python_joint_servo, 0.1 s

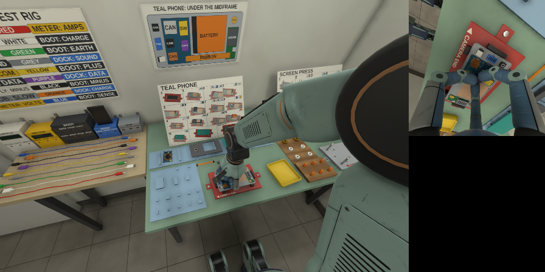R joints -3 4 129 0 35 3, 329 16 828, -1 0 -100, 100 -1 -1, 8, tips 0 -8 130, 13 4 132, -13 4 132. Torso joints 145. Base. Head -14 46. Camera 62 190 1396, 68 -17 -72, -25 -97 0
arm.servo_j([-0.045, 0.074, 2.256, -0.009, 0.616, 0.060])
arm.gripper.move(0.008)
arm.move_thumb(0.000, -0.008, 0.130)
arm.move_index(0.013, 0.004, 0.132)
arm.move_middle(-0.013, 0.004, 0.132)
torso.move(0.145)
base.move(0.000, 0.000, 0.000)
head.move(-0.248, 0.798)

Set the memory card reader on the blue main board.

arm.servo_j([-0.044, 0.085, 2.258, -0.007, 0.604, 0.058])
arm.gripper.move(0.000)
arm.move_thumb(0.000, -0.007, 0.128)
arm.move_index(0.003, 0.002, 0.126)
arm.move_middle(-0.003, 0.002, 0.126)
